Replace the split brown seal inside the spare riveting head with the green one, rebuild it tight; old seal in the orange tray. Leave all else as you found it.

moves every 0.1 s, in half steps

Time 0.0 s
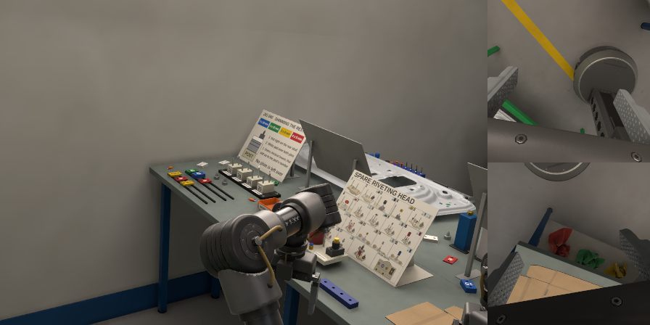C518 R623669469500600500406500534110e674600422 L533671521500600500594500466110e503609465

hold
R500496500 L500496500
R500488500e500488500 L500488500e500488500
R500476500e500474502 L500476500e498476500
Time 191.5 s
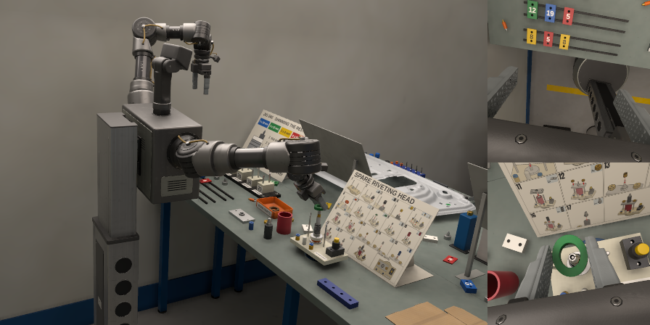C518 R583693723555577534553500415038e550622641 L458626871500600500548500412110e398564849

hold
R500516500
R500532502
R498548500
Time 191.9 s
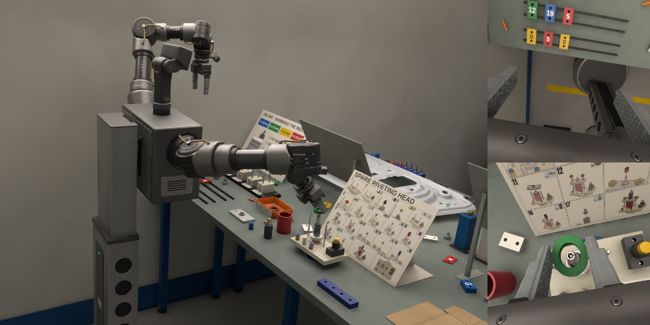C518 R583698723555577534553500415038e551623641 L458626871500600500548500412110e398564849

R500554500
R500550498
R500538498
R500522500
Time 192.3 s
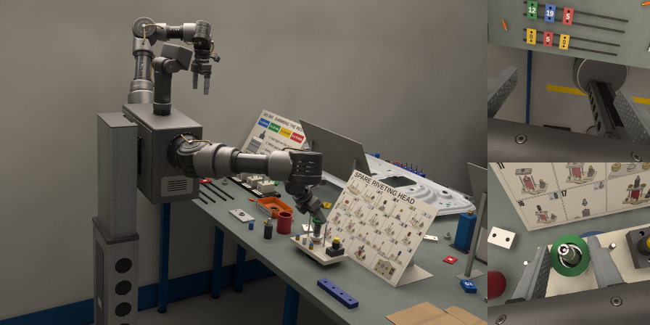C518 R583707723555577534553500415042e552630642 L458626871500600500548500412110e398564849

hold
hold
R498498500500500500504
hold
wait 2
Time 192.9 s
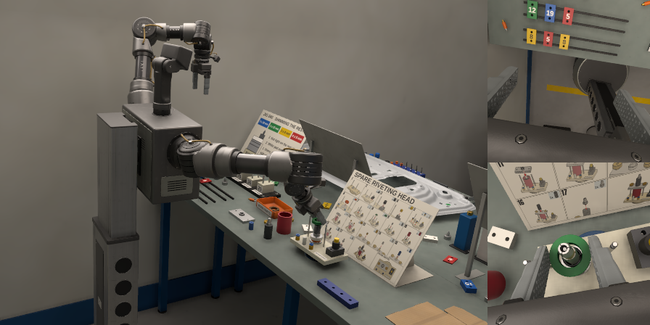C518 R583707723555577534553500415044e553631642 L458626871500600500548500412110e398564849

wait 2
R500500498
R500502498
R500504498
R500506500
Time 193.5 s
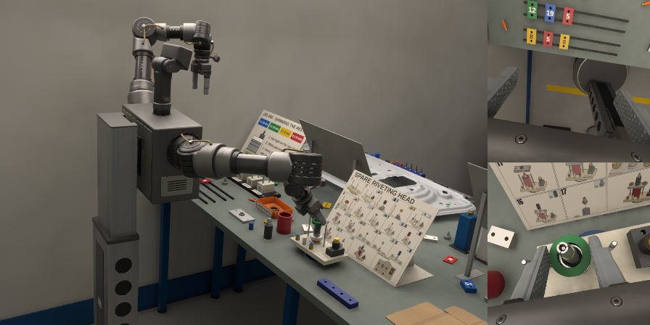C518 R583708723555577534553500415044e552631641 L458626871500600500548500412110e398564849

R500506500e500500500
R500506500e500500500
R500506500e500500500
R500508500
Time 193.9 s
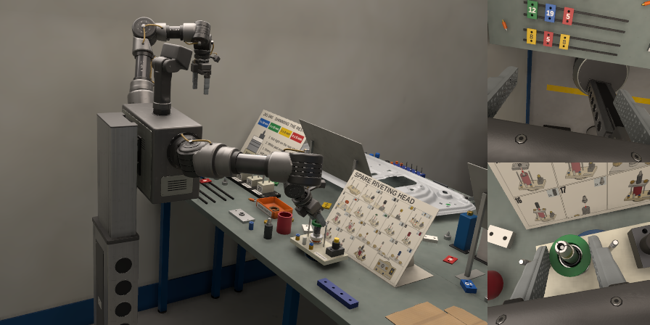C518 R583709723555577534553500415044e553631642 L458626871500600500548500412110e398564849

R500508500
R500510500
R500510500
R500510500
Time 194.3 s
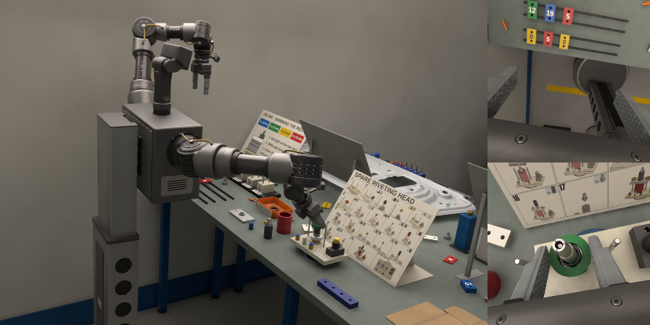C518 R583711723555577534553500415044e553632642 L458626871500600500548500412110e398564849

R500510500
R500512500
R500512500
R500510500
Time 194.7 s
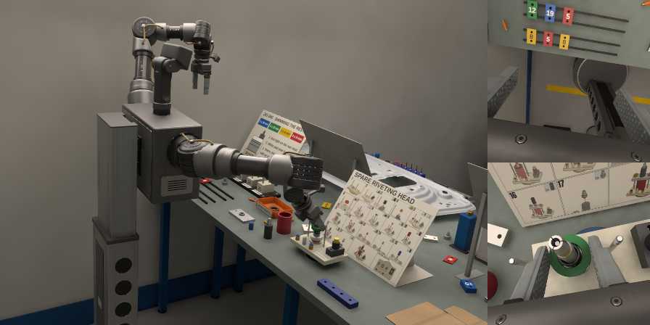C518 R583714723555577534553500415044e553634642 L458626871500600500548500412110e398564849

R498510500
R498512500
R500512500
R500510500
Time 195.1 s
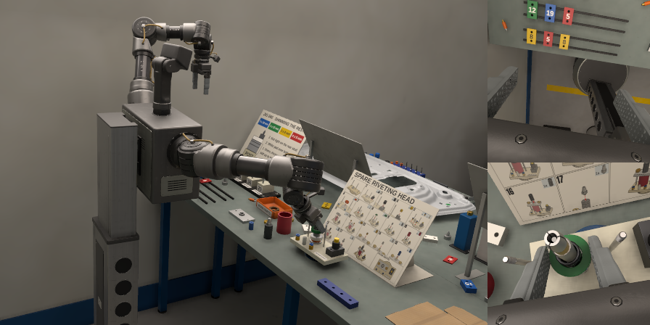C518 R583716723555577534553500415044e553636642 L458626871500600500548500412110e398564849

R500510500
R500512500
R500512500
R500510500
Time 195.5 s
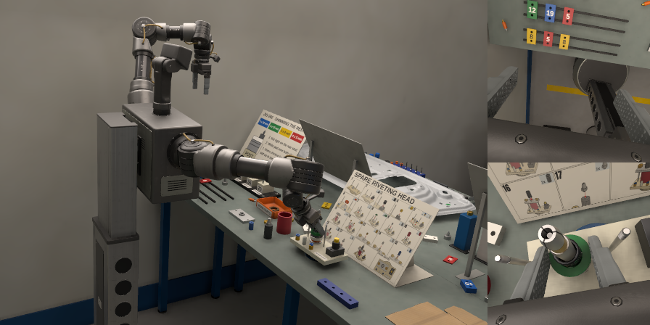C518 R583718723555577534553500415044e553637642 L458626871500600500548500412110e398564849

R500510500
R500510500
R500508500
hold
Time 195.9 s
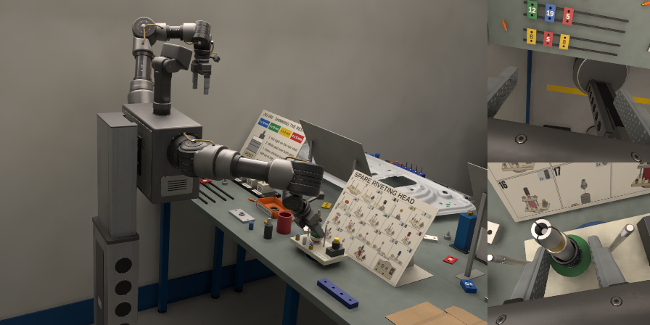C518 R583720723555577534553500415044e554639642 L458626871500600500548500412110e398564849

hold
R498500500
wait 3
R500500500500500500512
hold
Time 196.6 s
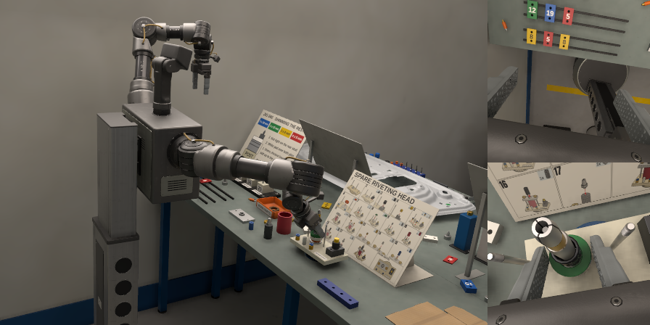C518 R583720723555577534553500415055e554639642 L458626871500600500548500412110e398564849

hold
hold
R500488500
R500466498
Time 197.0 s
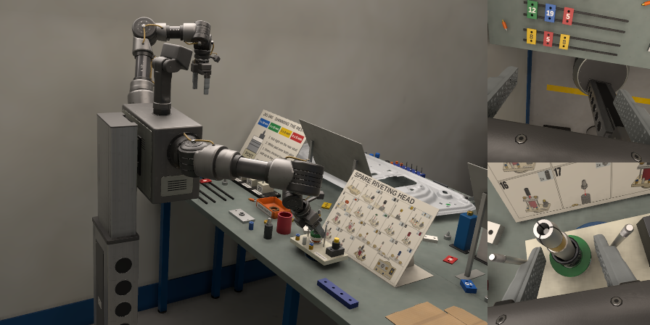C518 R583719723555577534553500415056e554639642 L458626871500600500548500412110e398564849

R500438500e494456497
R500420500e492442497
R500408500e490436497
R500404500e488438497
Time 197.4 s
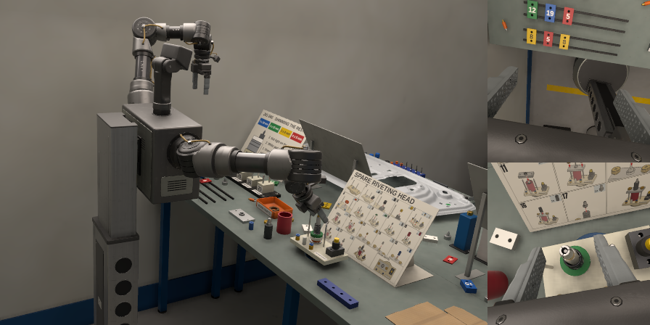C518 R583702723555576534553500415056e552629641 L458626871500600500548500412110e398564849

R491410513497500506500e494430521
R476424535490500517500
R457448562483500526522
R442476585481500528500
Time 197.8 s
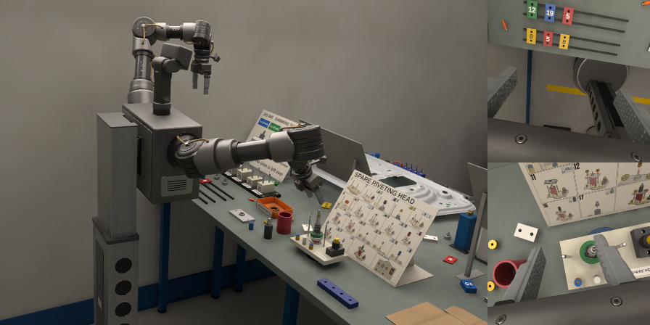C518 R577689731544585529553501415056e552614651 L458626870500600500548500412110e398564849

R433498601481500528500
R431512601481500528500e514462649
R433528595480500533500e507478644
R436550584478500535500
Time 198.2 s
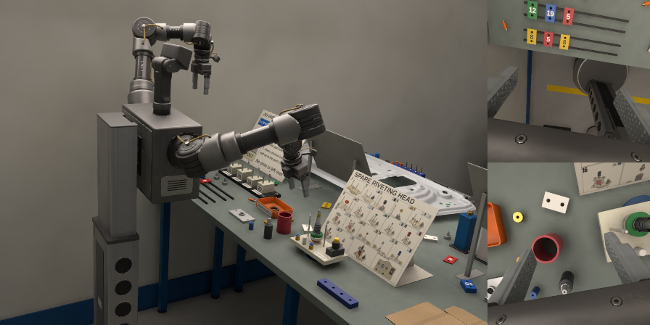C518 R563693751525595516553500415078e555605680 L458626871500600500548500412110e398564849

R444574569478500537500
R458594549480500535500
R475594527483500528500
R487576510488500522500
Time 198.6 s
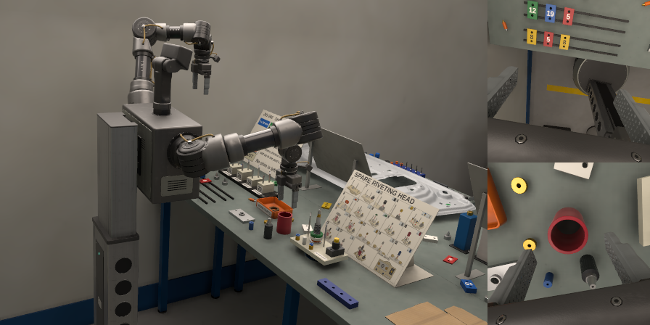C518 R555711760503600501553499415078e557616701 L458626871500600500548500412110e398564849

R494546501495500513500
R496518498498500504500
hold
R500500500
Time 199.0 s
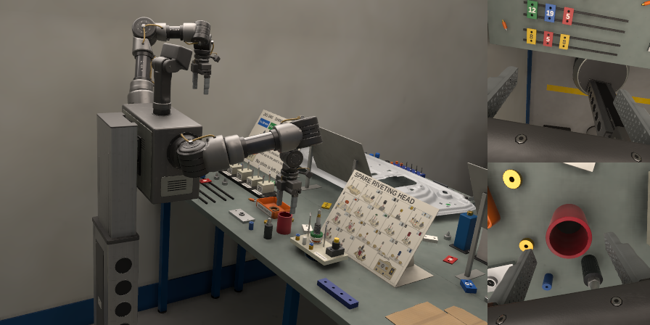C518 R554714760500600500553500415078e558620704 L458626871500600500548500412110e398564849

hold
hold
hold
R500510500
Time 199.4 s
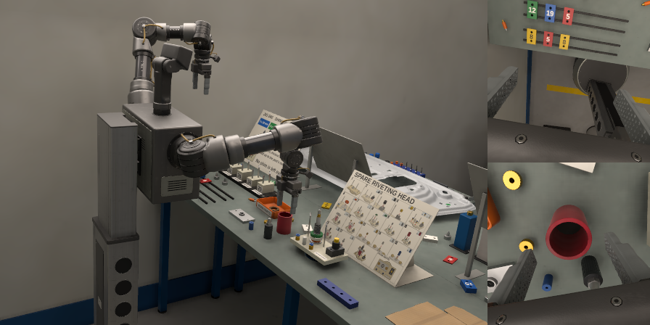C518 R555715760500600500553500415078e558620704 L458626871500600500548500412110e398564849

R500524500
R500536500
R500540500
R500536500e503518506
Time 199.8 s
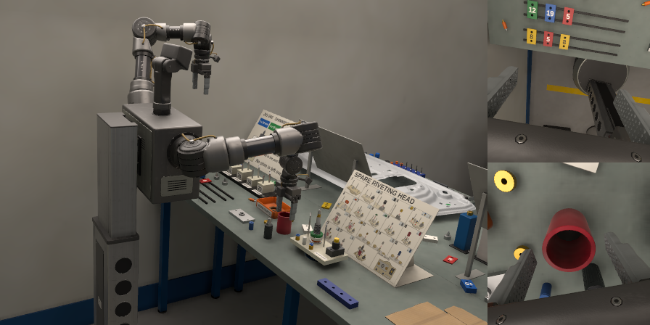C518 R555722760500600500553500415078e559625705 L458626871500600500548500412110e398564849

R500528500
R500516498
hold
hold
R500498500500500500474
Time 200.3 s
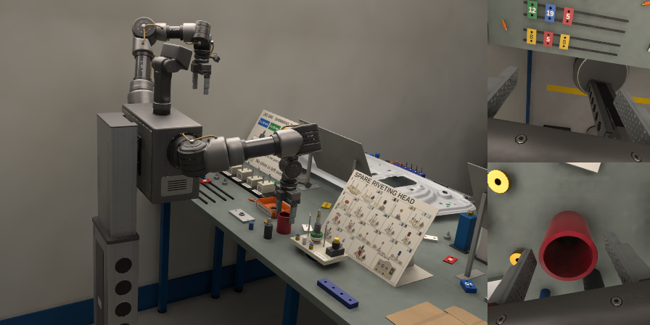C518 R555725760500600500553500415078e559627706 L458626871500600500548500412110e398564849

hold
hold
hold
hold
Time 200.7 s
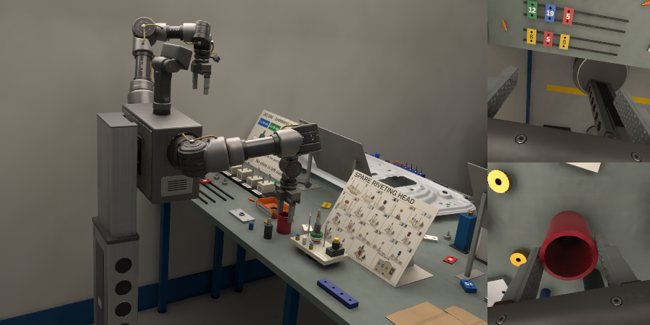C518 R555725760500600500553500415057e559627706 L458626871500600500548500412110e398564849

R500500500
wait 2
R500480500
R500458500500498500500
R500430500500492500500
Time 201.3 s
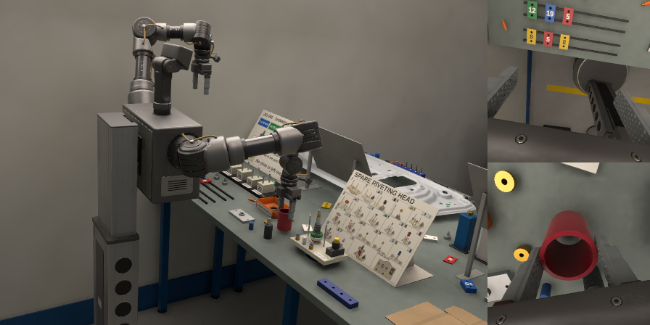C518 R555720760500600500554500416057e559624705 L458626871500600500548500412110e398564849

R498412498500484500500
R500398498500468500500
R503390496500450500500
R509390487500438500500e473416475
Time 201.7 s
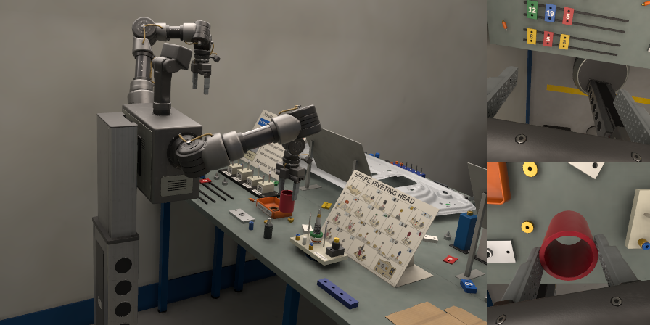C518 R555701759500600500571500429057e556611702 L458626871500600500548500412110e398564849

R517394476500432500500e470418467
R529404458500428500500
R539418441500426500500
R550438426500426500500
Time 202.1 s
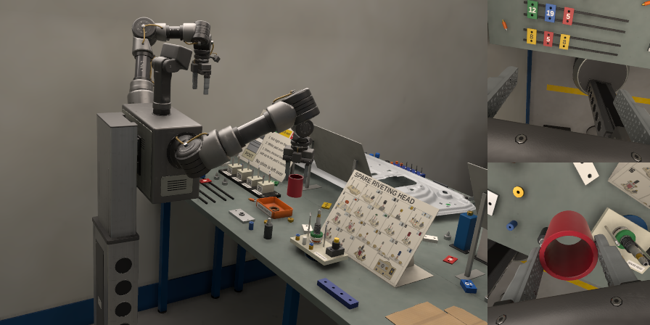C518 R561680750500600501598500478057e550596692 L458626871500600500548500412110e398564849

R557458417498428500500
R562476410498432500500
R564488410500438500500e491488439
R562500412500440500500
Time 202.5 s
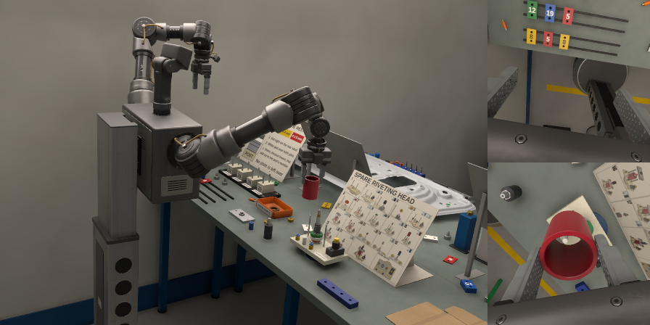C518 R573676734499600500598500520057e548592678 L458626871500600500548500412110e398564849

R557510419500442498500
R538524443500452498500
R519532472500466500500
R505524491498482500500
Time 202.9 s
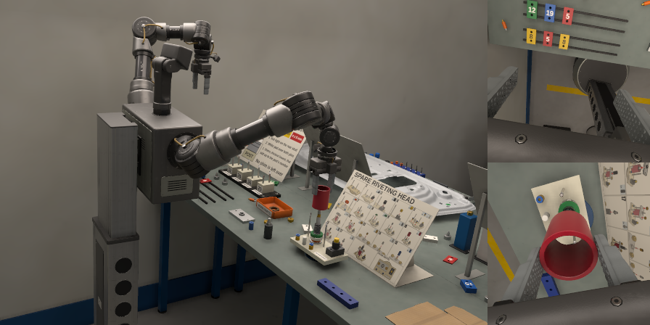C518 R581681722499600500585500553057e549594671 L458626870500600500548500412110e398564849

hold
hold
R498498500
hold
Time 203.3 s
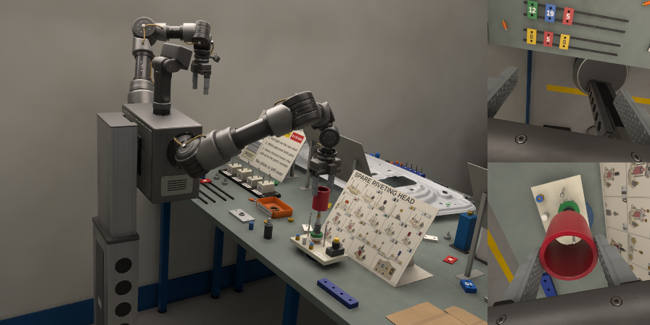C518 R581681722500600500585500553057e549595671 L458626871500600500548500412110e398564849

hold
R500518500
R500538502e519536494
R500556500
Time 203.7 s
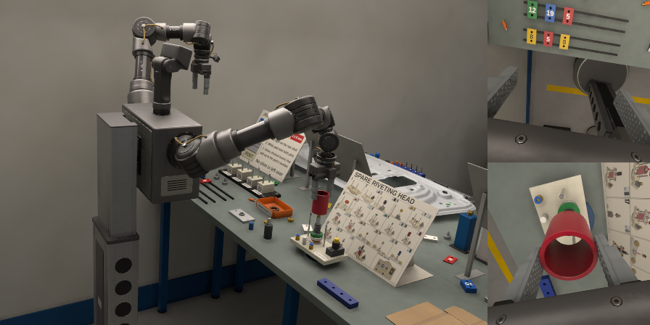C518 R581686722500600500585500553057e551598671 L457626871500600500548500412110e398564849

R500562500
R500566498
R498564500e522554495
R498556500
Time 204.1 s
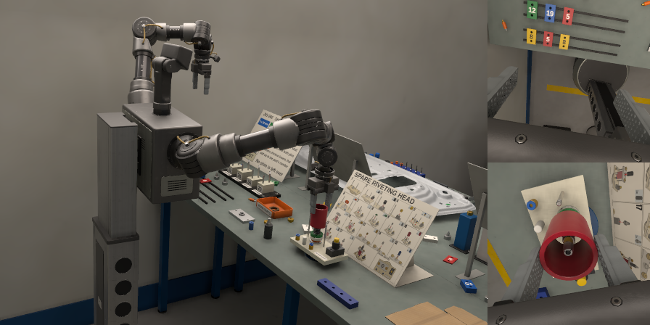C518 R581698722500600500585500553057e555607671 L458626871500600500548500412110e398564849

R500544500
R500526500
hold
hold
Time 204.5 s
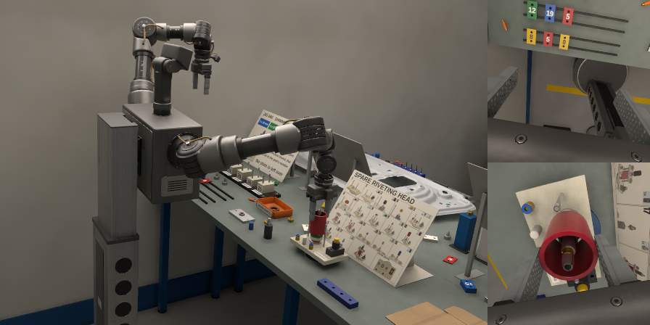C518 R581705722500600500585500553057e557612671 L458626871500600500548500412110e398564849

hold
hold
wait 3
R500500500
R500504500
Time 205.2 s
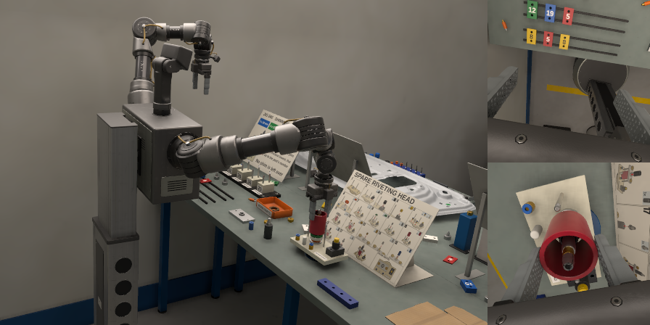C518 R581705722500600500585500553057e557612671 L458626871500600500548500412110e398564849

R500508500
R500510500
R500508500
R498508500
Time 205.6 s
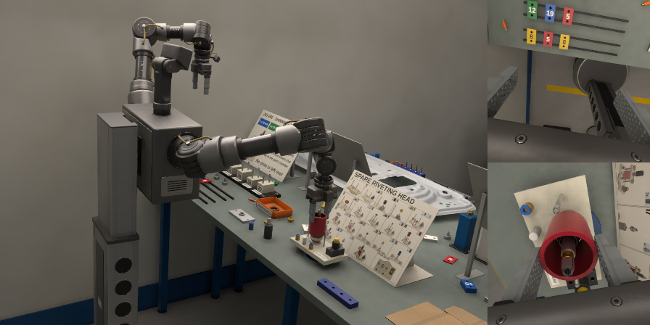C518 R581707722500600500585500553057e557613671 L458626871500600500548500412110e398564849

R498510500
R500510500
R500510500
R500510500
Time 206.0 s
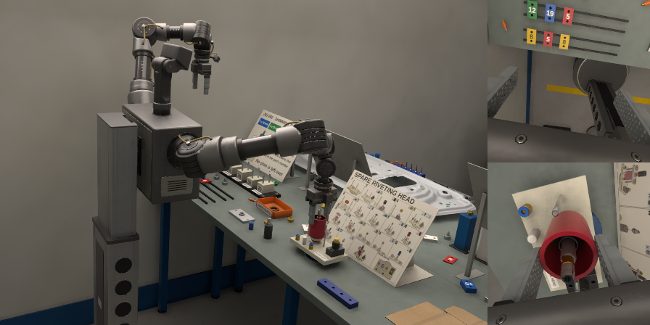C518 R581709722500600500585500553057e558615671 L458626871500600500548500412110e398564849

R498512500
R500510500
R500510500
R500510500
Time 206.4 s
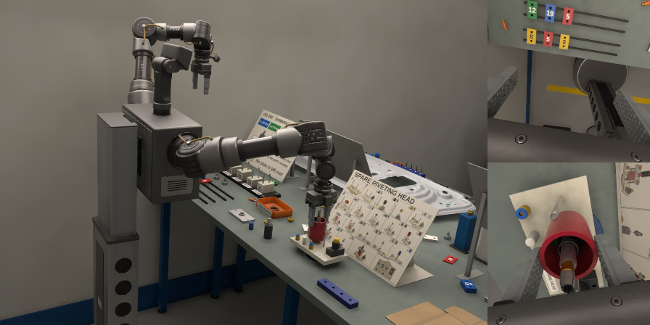C518 R581712722500600500585500553057e558616671 L458626871500600500548500412110e398564849

R498512500e503514496
R500510500e505522493
R500510500e505520493
hold
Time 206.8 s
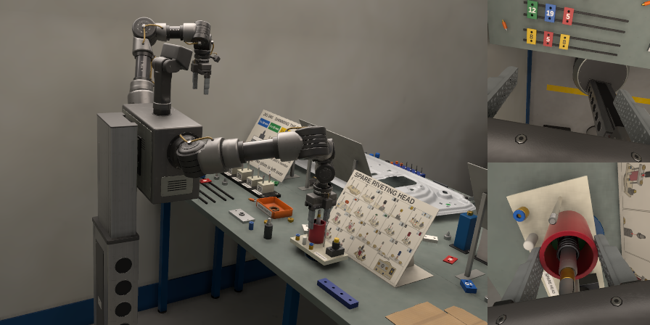C518 R581714722500600500585500553057e559620671 L458626871500600500548500412110e398564849

R500504500
hold
hold
hold
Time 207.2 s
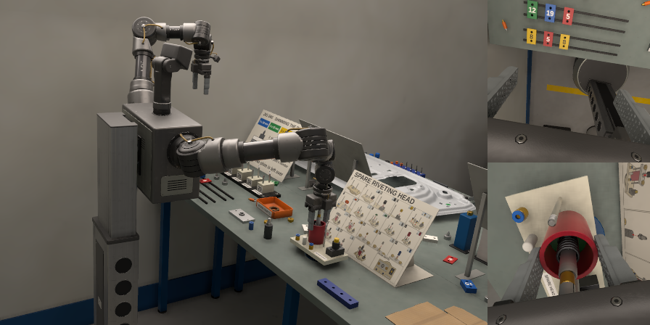C518 R581715722500600500585500553057e560620671 L458626871500600500548500412110e398564849

R498498500500500500518
hold
hold
hold
R500498498
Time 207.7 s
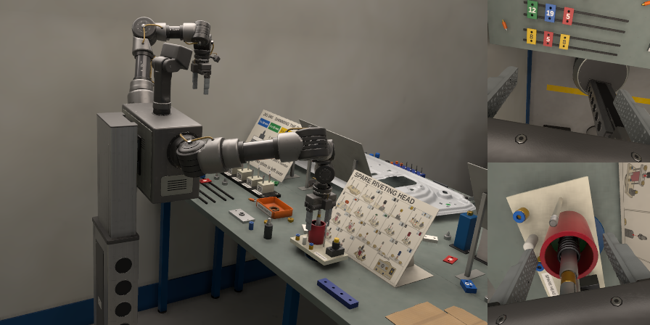C518 R581714722500600500585500553075e560620671 L458626871500600500548500412110e398564849

R500478498
R500454500
R500426500
R496412502
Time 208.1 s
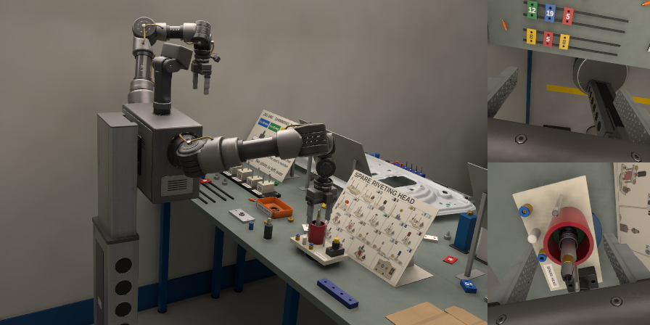C518 R581706722500600500585500553075e558616670 L458626871500600500548500412110e398564849

R488406514
R473416527500500500503e480442515
R448446553e484452532
R426480571e494472549
